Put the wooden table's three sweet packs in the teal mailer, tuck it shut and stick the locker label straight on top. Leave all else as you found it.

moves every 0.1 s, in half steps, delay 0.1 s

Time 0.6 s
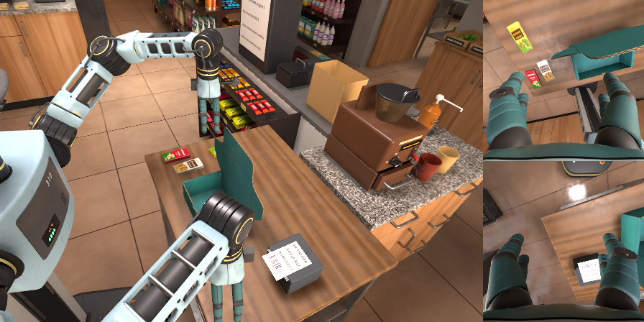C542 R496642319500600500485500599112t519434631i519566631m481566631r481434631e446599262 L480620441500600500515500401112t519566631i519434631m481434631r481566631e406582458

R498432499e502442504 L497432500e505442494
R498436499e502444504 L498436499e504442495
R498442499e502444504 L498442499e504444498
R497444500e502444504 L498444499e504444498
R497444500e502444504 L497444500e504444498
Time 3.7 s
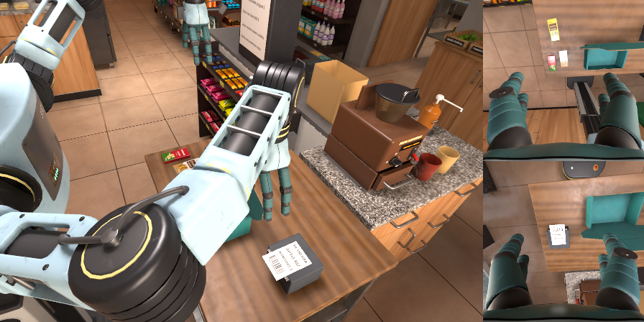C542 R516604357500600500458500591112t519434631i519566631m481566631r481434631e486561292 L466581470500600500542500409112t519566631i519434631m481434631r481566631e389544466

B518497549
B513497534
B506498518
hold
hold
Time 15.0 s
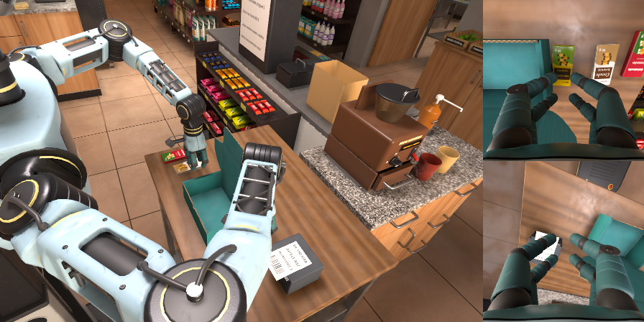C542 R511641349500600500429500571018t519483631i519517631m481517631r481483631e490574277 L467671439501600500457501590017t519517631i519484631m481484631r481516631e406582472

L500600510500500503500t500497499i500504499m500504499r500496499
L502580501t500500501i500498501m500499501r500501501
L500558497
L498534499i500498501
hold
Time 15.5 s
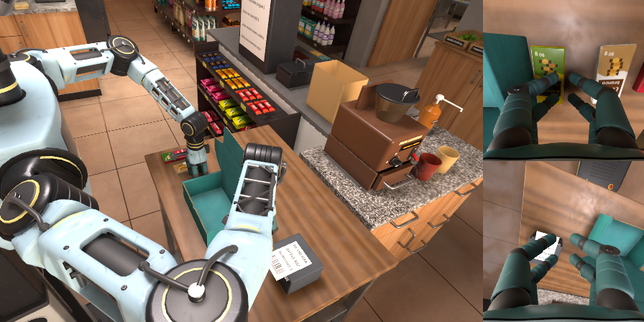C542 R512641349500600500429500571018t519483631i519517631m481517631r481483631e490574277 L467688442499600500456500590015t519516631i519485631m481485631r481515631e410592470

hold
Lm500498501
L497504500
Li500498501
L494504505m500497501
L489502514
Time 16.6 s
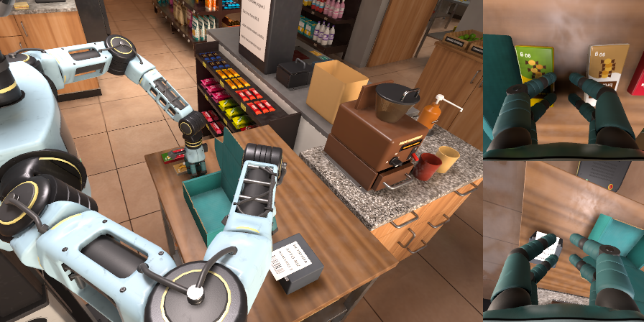C542 R512641349500600500429500571018t519483631i519517631m481517631r481483631e490574277 L465689448500600499457501590017t519516631i519482631m481481632r481515631e406590472

L489502521m500502500
L493490510t500512500i500489500m500491500r500512500
L497478500t500525499i500478499m500479499r500523500
L503466487t500527499i500480500
L509460474t500514499m500487499
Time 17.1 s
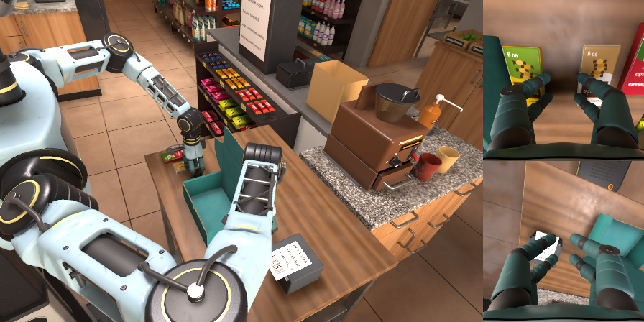C542 R512641349500600500429500571018t519483631i519517631m481517631r481483631e490574277 L464687450500600500456500590054t519537631i519467631m481467631r481533631e404589473

L514462465t500502500
L514468463
L510478467
Lt500499500
hold
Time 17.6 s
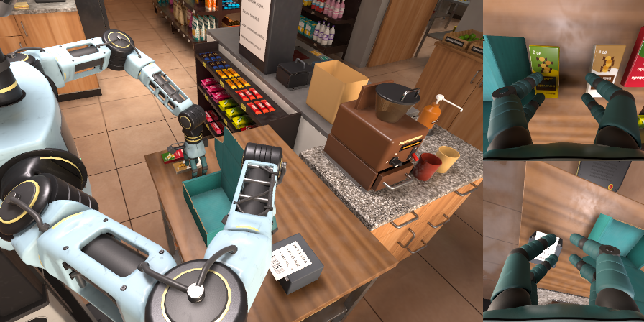C542 R512641349500600500429500571018t519483631i519517631m481517631r481483631e490574277 L466681443500600500456500590061t519539631i519462632m481462631r481538631e407587472

hold
hold
L493498502500520497500t500506500i500493499m500494500r500506500
L488496506500542497500t500517500i500482499m500482500r500518500e490492507
L484494508500560497500t500525500i500474500m500473500r500527500e486490509
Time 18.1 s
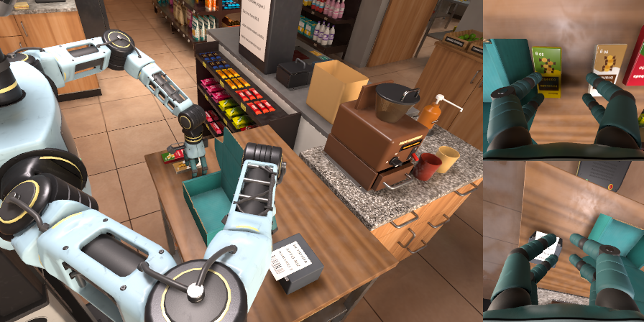C542 R512641349500600500429500571018t519483631i519517631m481517631r481483631e490575277 L466681443501600500465500594074t519546631i519456631m481456631r481544631e406587472

L483494509500570497500i500478500e486492509
L481494508500574497500t500511499e481492511
L485496506498576496500e487494507
L488496503498576496500t500501500
L493496500498574496500
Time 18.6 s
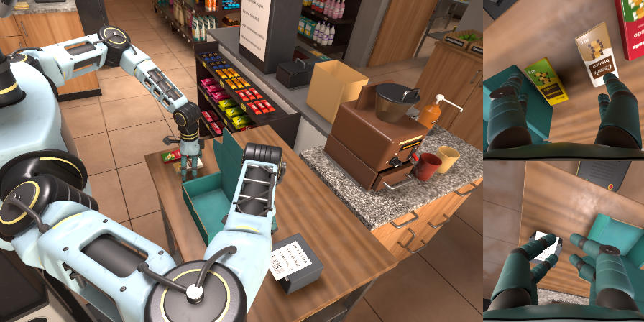C542 R512641349500600500429500571018t519483631i519517631m481517631r481483631e490574277 L463680445503600498515501599112t519566631i519434631m481434631r481566631e403585474

L495498494500574497500
L501498488500572497500
L508502483500570497500
L513502477498570496500
L515504474498570496500e523506487
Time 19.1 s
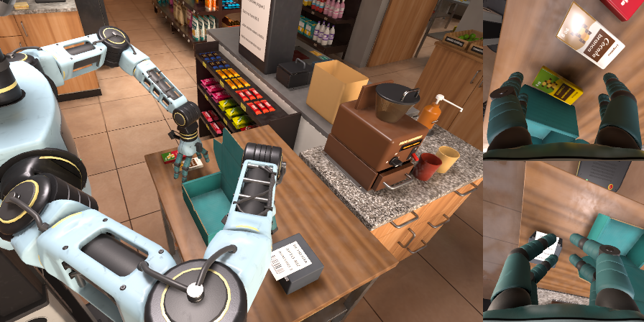C542 R512641349500600500429500571018t519483631i519517631m481517631r481483631e490574277 L464680443503600496562501579112t519566631i519434631m481433631r481566631e403586474

L519504472498570496500e528504483
L519504472500568497500
L518504473500562497500
L512502481500544497500
hold
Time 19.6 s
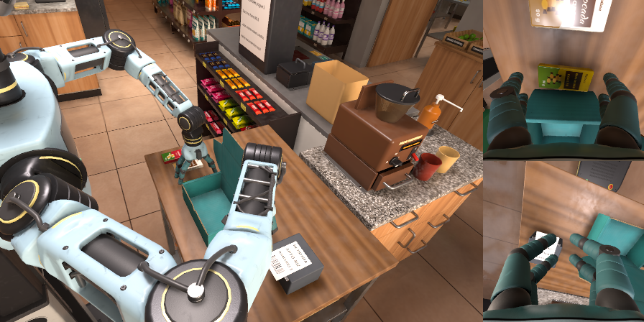C542 R512641349500600500429500571018t519483631i519517631m481517631r481483631e490574277 L468681437502600494590501543112t519566631i519434631m481433631r481566631e408587471

hold
hold
hold
L501516498501502498500
L504534495
L504546495503504500500
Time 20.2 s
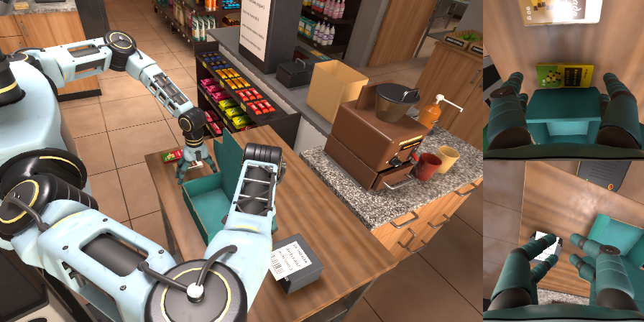C542 R512641349500600500429500571018t519483631i519517631m481517631r481483631e490574277 L469682437503600494592500539112t519566631i519434631m481433631r481566631e409588470

L504548495
L501544496
L500538497
L497526498
hold
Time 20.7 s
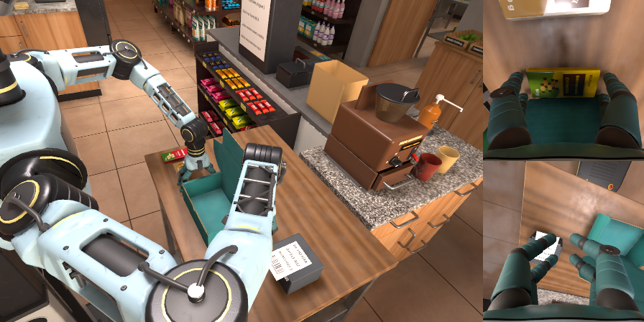C542 R512641349500600500429500571018t519483631i519517631m481517631r481483631e490574277 L470691436502600495592500538112t519566631i519434631m481433631r481566631e412594468

hold
hold
hold
Lt500488500i500512500m500513500r500488500
Lt500496501i500506502m500506502r500495502
Lt500501500i500499500m500503500r500500499
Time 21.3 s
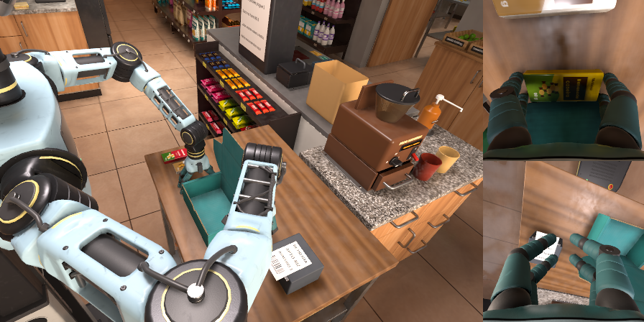C542 R512641349500600500429500571018t519483631i519517631m481517631r481483631e490574277 L469693436503600495592499538109t519561631i519437631m481438631r481562631e412594468

Lt500498501i500504502m500504502r500496502
Lt500492502i500511503m500509503r500489503
Lt500488503i500516504m500514504r500484504
Lt500490502m500514503
Lm500514503
hold
Li500515503
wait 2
L492472504e494478508
L485442506e484460518
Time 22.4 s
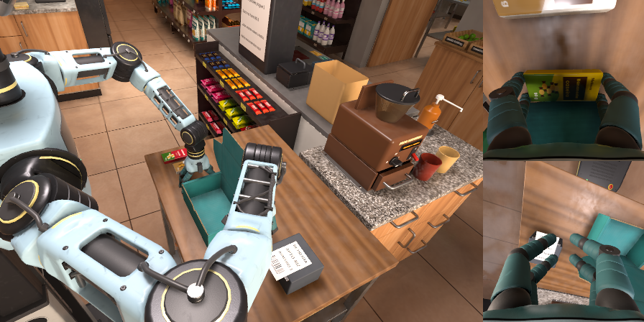C542 R512641349500600500429500571018t519483631i519517631m481517631r481483631e490574277 L469692436503600495592499538106t519560632i519438632m481439632r481561632e411594468

L478408509500498500500e472442527
L476388505500494500500e465436529
L477380497499488502500e465434523
L483382489499480502500
L491406476500466503500
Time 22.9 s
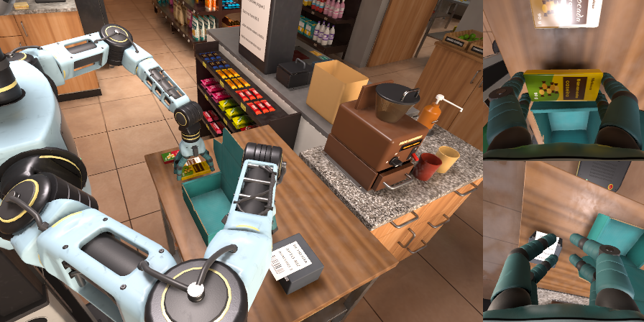C542 R511641349500600500429500571018t519483631i519517631m481517631r481483631e490574277 L465671436503600495590499543106t519560631i519438632m481439632r481561632e405581473

L502430464500452503500
L512458451499438502500
L520476445500430500500
L525488441500426500500e544488468
L525494441500426500500
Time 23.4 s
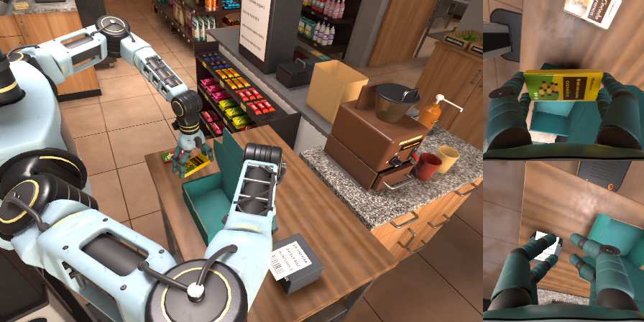C542 R512641349500600500429500571018t519483631i519517631m481517631r481483631e490574277 L468662427504600497565500576106t519560631i519438632m481439632r481561632e409576470

L525496441498426499500
L526498439498426499500
L529500442498424499500
L534504443500424500500
L537506445500424500500e550508448
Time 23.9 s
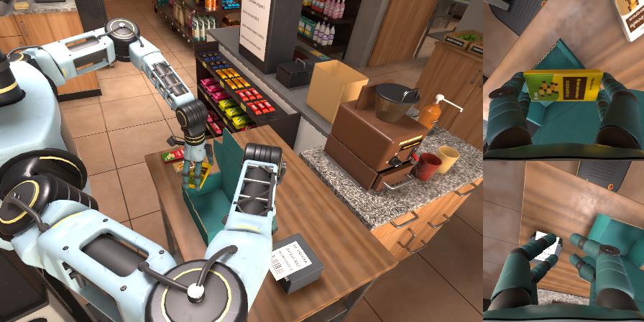C542 R512641349500600500429500571018t519483631i519517631m481517631r481483631e490574277 L475662415505600499517500599106t519560631i519438632m481439632r481561632e419576462

L540512445500426500500e552512442
L545518448498426499500e549514439
L546530450498428499500
L542552459498438499500
L533574470500452497500
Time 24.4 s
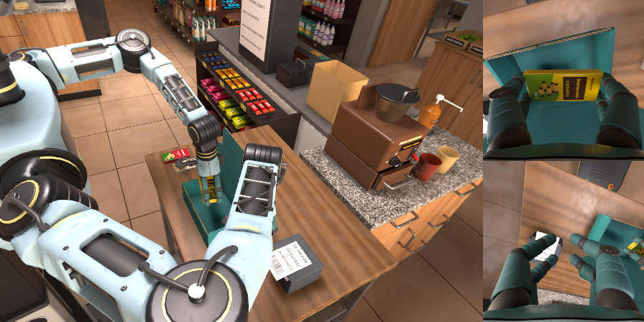C542 R512641349500600500429500571018t519483631i519517631m481517631r481483631e490574277 L484667404504600502466500594106t519560631i519438632m481439632r481561632e429580449

L521594483500470497500
L511602496
L504602501
L500594503t500493502i500511503m500510502r500490502e505558471
L498568503t500498501i500503501m500503501r500497501
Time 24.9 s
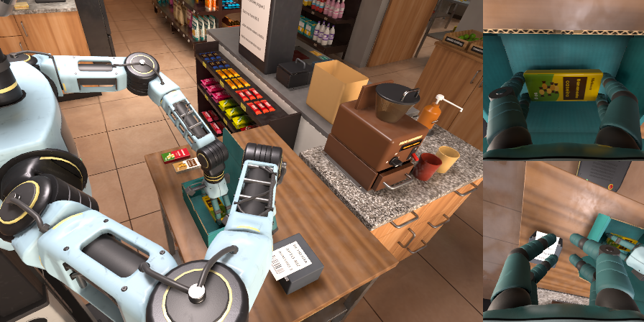C542 R512641349500600500429500571018t519483631i519517631m481517631r481483631e490574277 L488687402504600502454500589106t519560632i519438632m481439632r481561632e432594442

L498538503t500501500i500499500m500499500r500501500
Lt500503500i500498500m500498500r500502500
hold
hold
hold
L497500500
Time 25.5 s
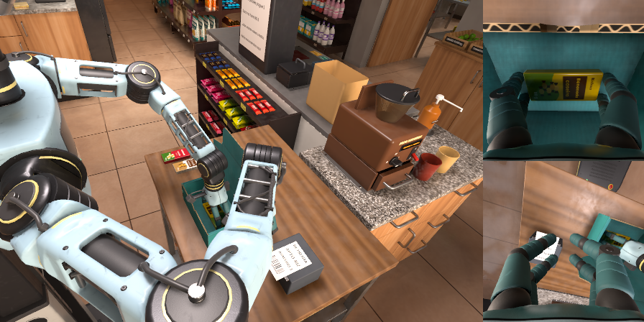C542 R512641349500600500429500571018t519483631i519517631m481517631r481483631e490574277 L488692403505600502454501589112t519564631i519435631m481436632r481564632e432597440

hold
L496480499
L496444499
L493402502t500501500
L491368506m500499500r500501500e493418535
L477366527t500489499i500511499m500510499r500490499
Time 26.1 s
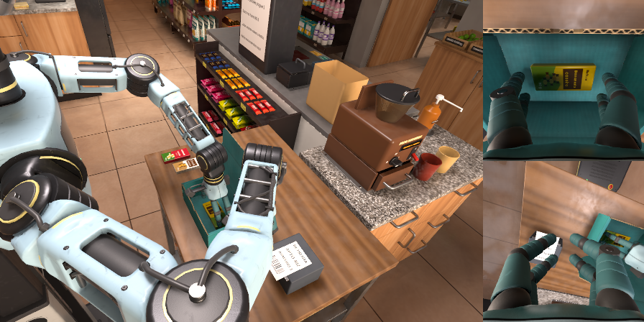C542 R512641349500600500429500571018t519483631i519517631m481517631r481483631e490574277 L487679403506600502454501589112t519565631i519435632m481436632r481564632e431589445

L455386562500500503500
L435424599t500489499i500510499m500510499r500490499
L418460626499502504500t500488500i500510500m500510500r500490500e414458603
L410486640t500487500i500512500m500512500r500488500e403474600
L407500645499502504500t500494500i500512500m500512500r500488500e394480593
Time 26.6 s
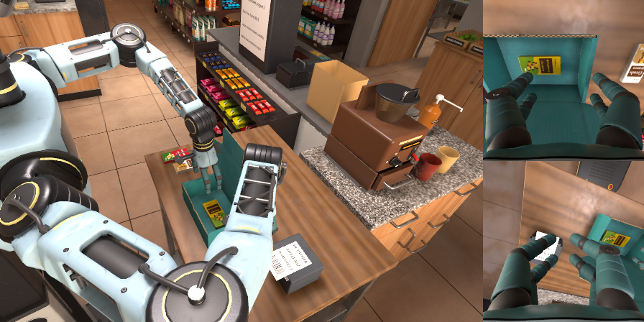C542 R512641349500600500429500571018t519483631i519517631m481517631r481483631e490574277 L476664422505600502455501589077t519545631i519452631m481452631r481548631e418576463

L405506644499502504500t500495500i500504500m500504500r500496500e390488582
L405506644499502504500i500504500m500504500r500496500
L405506644t500496500i500504500m500504500r500496500
L407506645499502504500t500499500i500503500m500503500r500497500e369520556
L408514644t500496500i500505500m500505500r500495500
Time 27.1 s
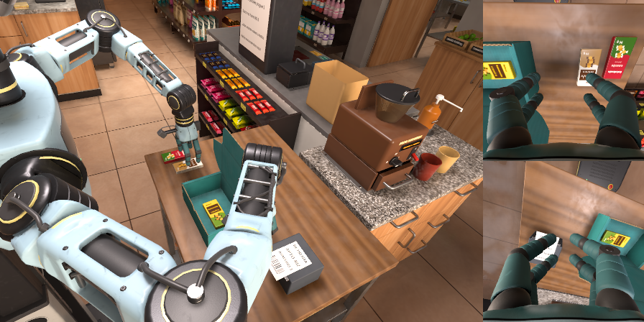C542 R512641349500600500429500571018t519483631i519517631m481517631r481483631e490574276 L458665451503600501456501590064t519540631i519460631m481460631r481540631e393575478

L410526640499502504500t500501500i500501500m500500499r500499500
L421542623t500501500m500499500e407542519
L439556597499502504500i500499500r500501500
L459554564
L477536533i500499500r500501500
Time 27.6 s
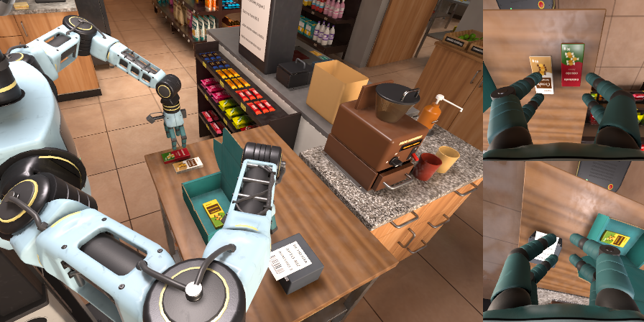C542 R511641350500600500429500571018t519483631i519517631m481517631r481483631e490574277 L443673474501600499457501590063t519540631i519461631m481460631r481539631e375583482

hold
L496504502
hold
hold
L497522498502498501500m500501500
L496544495
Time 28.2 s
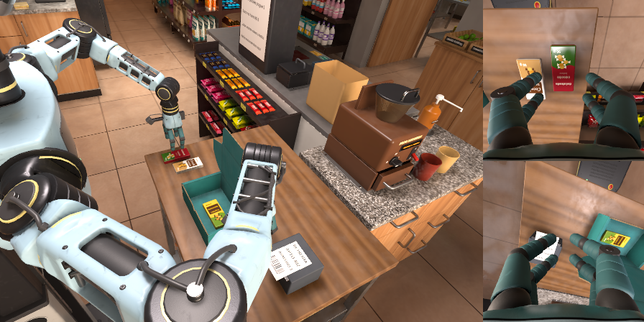C542 R511641349500600500429500571018t519483631i519517631m481517631r481483631e490574277 L442675476501600500457501590063t519540631i519460631m481460631r481540631e375584483

L496564495
L496572495502498501500
L497572498
L497564498
L496542499
